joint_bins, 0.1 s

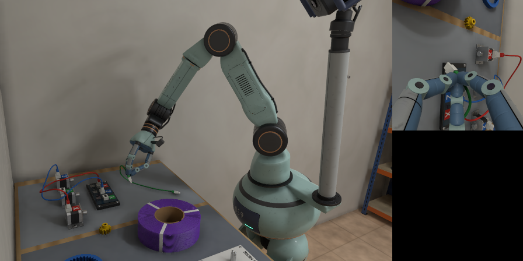R joints 43 18 122 76 51 -85, 418 -178 111, 58 38 -72, 80 -40 44, 0, tips 0 -8 146, 6 2 148, -6 2 148. Torso joints 202. Base. Camera 717 724 552, -50 -82 -29, -86 51 6

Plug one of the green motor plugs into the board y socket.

125 127 130 142 121 102 0 128 128 128 128 128 128 128 128 128 128 128 128 128
